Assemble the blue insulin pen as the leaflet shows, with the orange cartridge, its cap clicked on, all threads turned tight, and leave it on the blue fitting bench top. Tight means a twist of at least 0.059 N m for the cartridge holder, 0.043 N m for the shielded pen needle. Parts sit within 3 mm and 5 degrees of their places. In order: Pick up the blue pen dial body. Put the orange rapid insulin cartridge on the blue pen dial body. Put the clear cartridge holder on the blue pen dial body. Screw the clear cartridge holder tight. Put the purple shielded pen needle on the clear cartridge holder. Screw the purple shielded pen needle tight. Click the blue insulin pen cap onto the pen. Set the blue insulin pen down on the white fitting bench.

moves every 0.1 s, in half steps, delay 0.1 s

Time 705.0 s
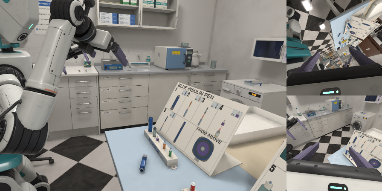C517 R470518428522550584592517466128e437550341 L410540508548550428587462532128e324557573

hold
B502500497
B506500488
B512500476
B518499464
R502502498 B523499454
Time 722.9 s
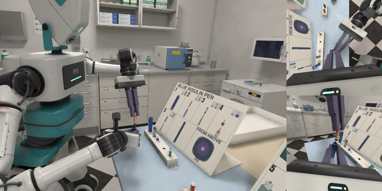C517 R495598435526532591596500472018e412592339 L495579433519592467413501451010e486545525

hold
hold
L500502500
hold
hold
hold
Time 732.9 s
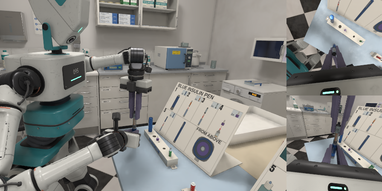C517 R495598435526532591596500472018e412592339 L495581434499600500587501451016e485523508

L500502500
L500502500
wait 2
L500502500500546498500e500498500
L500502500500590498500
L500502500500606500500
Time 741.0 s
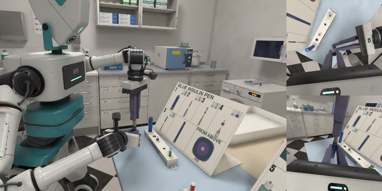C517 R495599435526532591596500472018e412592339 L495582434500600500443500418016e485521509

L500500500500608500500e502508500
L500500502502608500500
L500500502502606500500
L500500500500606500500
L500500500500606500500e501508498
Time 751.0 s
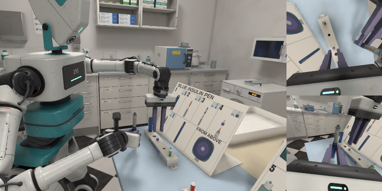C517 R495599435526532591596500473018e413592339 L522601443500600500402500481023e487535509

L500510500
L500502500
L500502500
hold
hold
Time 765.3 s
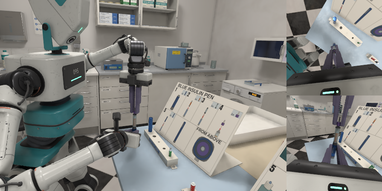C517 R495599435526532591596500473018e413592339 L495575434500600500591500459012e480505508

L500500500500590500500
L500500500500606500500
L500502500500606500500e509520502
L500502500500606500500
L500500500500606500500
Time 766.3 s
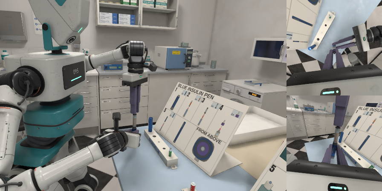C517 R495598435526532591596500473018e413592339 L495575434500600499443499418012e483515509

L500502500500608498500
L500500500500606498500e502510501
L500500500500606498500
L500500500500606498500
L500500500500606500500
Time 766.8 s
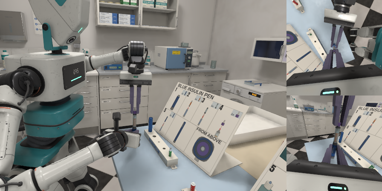C517 R495598435526532591596500473018e413592339 L495575434500600499400500506012e484519508

L500500500500606500500e501506498
L500502500500606498500
L500500500500608498500
L500500500500608498500
L500500500500606498500e502508500
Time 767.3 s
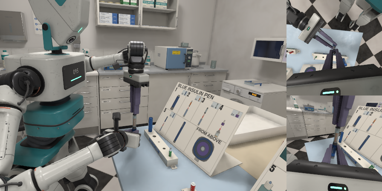C517 R495599435526532591596500473018e413592339 L495575434500600499453500588012e485522508

L500500500500606500500
L500500500500606500500
L500502500500600498500e501506498
L500502500500572498500
L500500500500540500510
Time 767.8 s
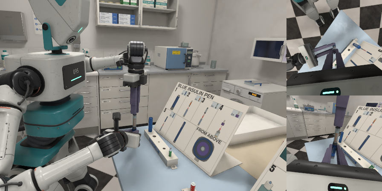C517 R495599435526532591596500473018e413592339 L495575434500600499549500587012e486525507

L502500500500518500500e499494502
L502500500500506500500
hold
hold
hold
hold
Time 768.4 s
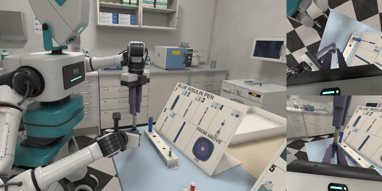C517 R495598435526532591596500473018e413592339 L495575434500600499565500576022e486524507

L498500500500454500500e499490502
L498500500500408500500
L500500500500392500500
L502500500500392502500e497488503
L502500500500392502500
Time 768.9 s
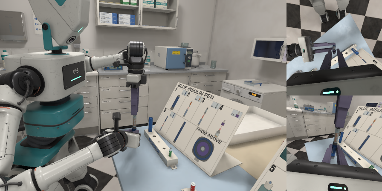C517 R495599435526532591596500473018e413592339 L495575434500600500505500600022e485523508

L500498500500392500500
L498500500500392500500e497484503
L498500500500392500500
L500500500500392500500
L500500500500392500500e496486501
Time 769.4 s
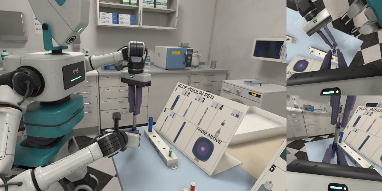C517 R495598435526532591596500473018e413592339 L495575434500600500417500555022e484518508

L500500500500390502500
L500500500500390502500e494482501
L500500500500392500500
L500500500500392500500
L500500500498392500500e494482501
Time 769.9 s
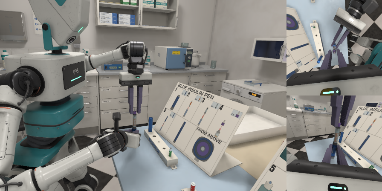C517 R495599435526532591596500473018e413592339 L495575434500600500410500456022e483514508

L500500500498392500500
L500498500500392502500
L500500500500392502500e493482498
L500500500500392500500
L498500500500392500500e489476499
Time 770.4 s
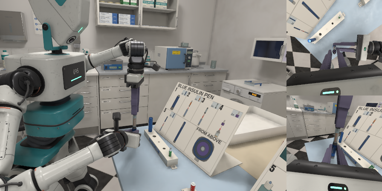C517 R495598435526532591596500473018e413592339 L495575434500600500492500400022e481510508

L500500500500392500500
L500500498498392500500
L500500500499392502500e489476499
L502500501500398502485
L500498500500436500500
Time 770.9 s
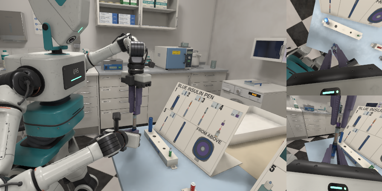C517 R495598435526532591596500473018e413592339 L495575434500600500582500442022e479503508

L500500500500476500500
L500500500
hold
hold
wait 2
L500500500500544498500
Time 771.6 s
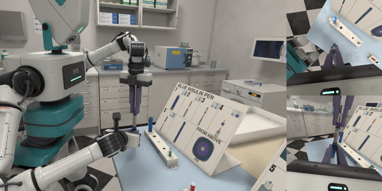C517 R495599435526532591596500473018e413591339 L495575434499600500591500459012e478502507

L500500500500590498500e510518506
L500500500500606500500
L500500500500606500500
L500500500500606500500e509520502
L500500500500606500500
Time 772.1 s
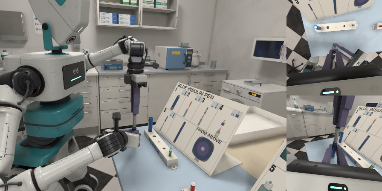C517 R495598435526532591596500473018e413591339 L495575434500600499530499405012e480507508

L500500500500606500500
L500500500500606500500e506516500
L500502500500606500500
L500500500500606498500
L500500500500606498500e506516500
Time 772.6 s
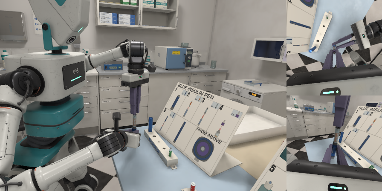C517 R495599435526532591596500473018e413592339 L495575434500600499435499424012e482512509

L500500500500606500500
L500502500502608500500
L500502500500608498500e503512497
L500500500500606498500
L500498500500606498500
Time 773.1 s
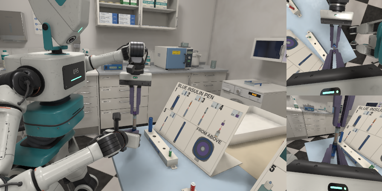C517 R495599435526532591596500473018e413592339 L495575434500600499401500516012e484517508

L500500500500606500500e503512497
L500502500500606500500
L500500500500606498500
L500500500500606498500e502510500
L500500500500606500500
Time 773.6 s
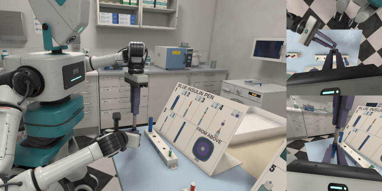C517 R495598435526532591596500473018e413592339 L495575434500600499462501592012e485521508

L500500500500608500500
L500500500500608498500e502508500
L500500500500600498500
L502500500500572500500
L502502500500540500510
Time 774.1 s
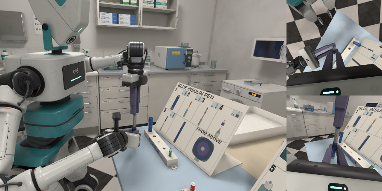C517 R495598435526532591596500473018e413592339 L495575434500600500555500584012e485523508

L500500500500518500500
hold
hold
hold
hold
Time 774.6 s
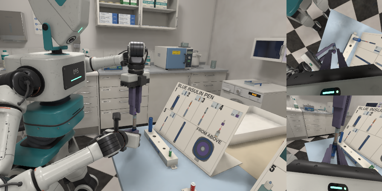C517 R495599435526532591596500473018e413592339 L495575434500600500565501576022e486524507

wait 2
L500500500500454500500e499492502
L500500500500408500500
L500500500500394500500
L500500500500392500500e497486505
L500500500500390500500
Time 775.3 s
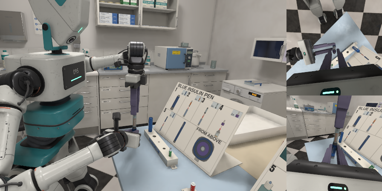C517 R495598435526532591596500473018e413592339 L495575434500600500515500599022e485523508

L500500500500392500500
L500500500500392502500e497486503
L500500500500392502500
L500500500500392500500
L500500500500392500500e496486501
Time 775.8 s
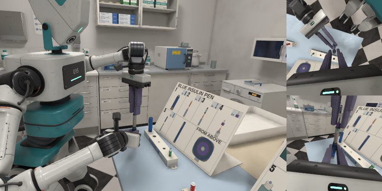C517 R495598435526532591596500473018e413591339 L495575434500600500423500563022e485519508

L500500500500392500500
L500500500500392500500
L500500500500392500500e494482501
L500500500499390502500
L500498500499390502500
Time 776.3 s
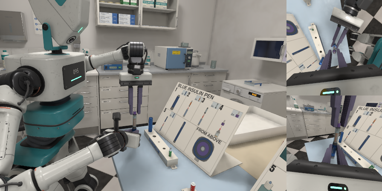C517 R495599435526532591596500473018e413592339 L495576434500600500406500466022e483515508

L500500500500392502500e494480500
L500500500500392502500
L500498500500392500500
L500500500500392500500e491480498
L500500500500392500500
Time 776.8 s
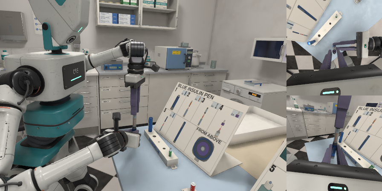C517 R495598435526532591596500473018e413591339 L495575434500600499482499402022e482510509

L500500500500392500500e489476499
L498500500499392502500
L498500500500392502500
L500500500500398500485e488476495
L500500500500436500500
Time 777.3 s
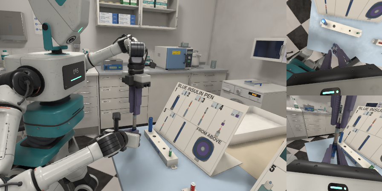C517 R495598435526532591596500473018e413592339 L495576434499600500576500435022e479505508

L500500500500476500500
hold
hold
hold
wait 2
L500500500500544500500
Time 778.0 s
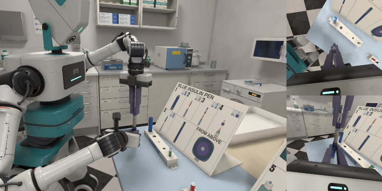C517 R495598435526532591596500473018e413591339 L495575434500600500591500459012e478502507

L500500500500590500500
L500500500498606500500e510520506
L500500500498606500500
L500500500500606498500
L500500500500606498500e508518500
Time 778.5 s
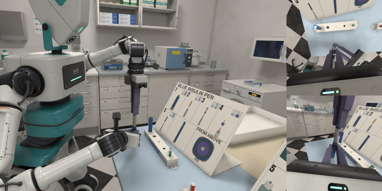C517 R495598435526532591596500473018e413592339 L495576434500600499530499405012e480507508

L500500500500606500500
L500500500500606500500
L500500500500606500500e506516499
L500500500500606498500
L500500500500606498500
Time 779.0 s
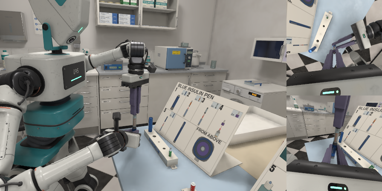C517 R495598435526532591596500473018e413592339 L495576434500600499435499424012e483513509

L500500500500606500500
L500500500500606500500e503512497
L500500500500606498500
L500498500500606498500
L500498500500606498500e503510497
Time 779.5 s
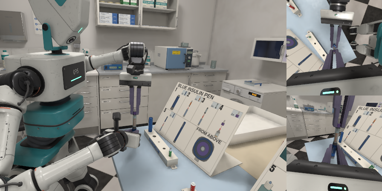C517 R495598435526532591596500473018e413592339 L495576434500600499401500515012e484517509

L500500500500606500500
L500500500500606498500
L500500500500606498500e503510495
L500500500500606500500
L500500500500606500500
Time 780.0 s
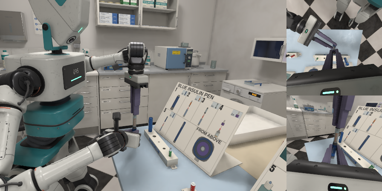C517 R495598435526532591596500473018e413592339 L495576434500600499461500592012e485521508

L500500500500606498500e501506498
L500500500500608498500
L500498500500602498500
L500500500500572500500
L500500500500540500510
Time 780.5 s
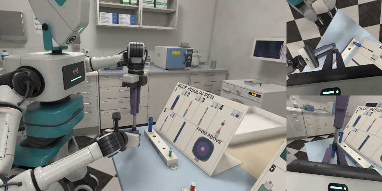C517 R495598435526532591596500473018e413592339 L495576434500600499553500585012e486524508

L500500500500518500500
L500500500500506500500
L500500500500502500500
hold
hold
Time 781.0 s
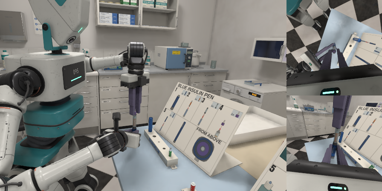C517 R495599435526532591596500473018e413592339 L495576434500600499564501577023e486525507

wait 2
L500478502500488500500e496476499
L503456505500476500515e492462502
L518458531500472500500e494468524
L533478558500474500500e498486550
L541510572498476492500e501504570
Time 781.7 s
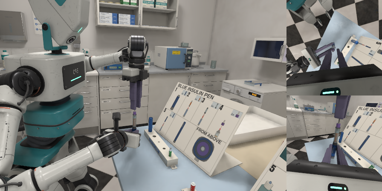C517 R495598435526532591596500473018e413592339 L496569437500600500552500585023e485519510

L541540574498478482500e499518585
L539562573498482474500
L536574567498486468500
L534578562498486466500
L534578553495486470500
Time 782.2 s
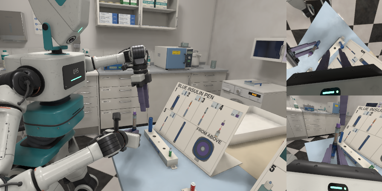C517 R495599435526532591596500473018e413592339 L508581457519598498534495594038e484524532

L529576534494482483500
L524572515493476496500
L519554501492474500500
L512532499492476500500
L506516500494486500500
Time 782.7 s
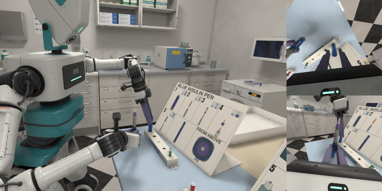C517 R495599435526532591596500473018e413592339 L515600464533594498514497599038e482535540

L504510501
L502506500500498500500
hold
L500500500
hold
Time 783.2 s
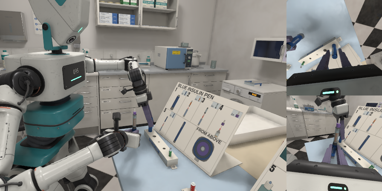C517 R495599435526532591596500473018e413592339 L516603464533594498507500600038e482537540

hold
L500500500500500500462
hold
hold
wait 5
L500486500
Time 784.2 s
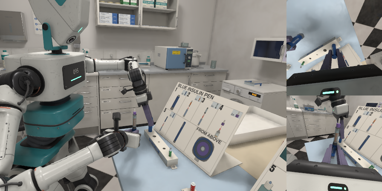C517 R495598435526532591596500473018e413592339 L516603464533594498507500600019e482537540

L500468500e499478502
L500446498e498464500
L496428493500502500500
L486414477500514500500
L476406463500526500500
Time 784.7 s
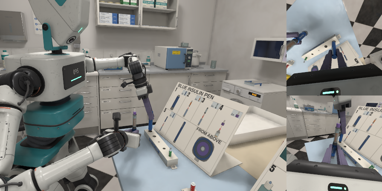C517 R495599435526532591596500473018e413592339 L516592464534594497508500600019e482531540

L470404454500530502500
L469406450500530502500
L468408448500532500500
L468408448500532500500
L466416447500528500500e496454458
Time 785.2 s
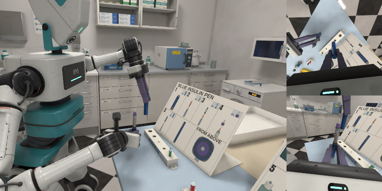C517 R495599435526532591596500473018e413592339 L508566451531594488535500594019e482519532

L464428445500526500500e495458456
L463458441500516500500e497470449
L463488441e499482449
L475514459
L489528480
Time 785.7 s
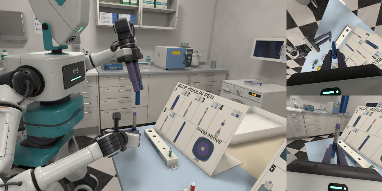C517 R495599435526532591596500473018e413591339 L498550436528594483551500586019e481509519

L497532495498500500500
L500526500
L500518502
L500510500
L500504500
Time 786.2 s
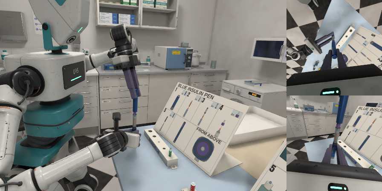C517 R495598435526532591596500473018e413591339 L496557433528594483551500586019e483512518

hold
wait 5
L498502500
L498504500
L500506502
L500508502
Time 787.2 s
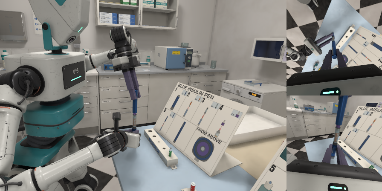C517 R495598435526532591596500473018e413591339 L496558434528594483551500586019e483513518

L500508500
L500508498
L500508498
L500506500
L500506500
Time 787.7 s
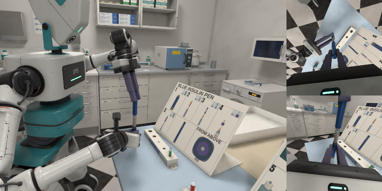C517 R495599435526532591596500473018e413591339 L496561434528594483551500586019e483514518

L500506500
L500504500
hold
hold
L500512500
L500524500
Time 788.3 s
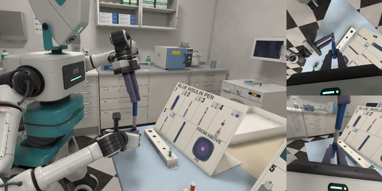C517 R495598435526532591596500473018e413591339 L496562434528594483551500586019e483514518

L500536500
L500542500
L500542500
L500540500
L498534500e501510506
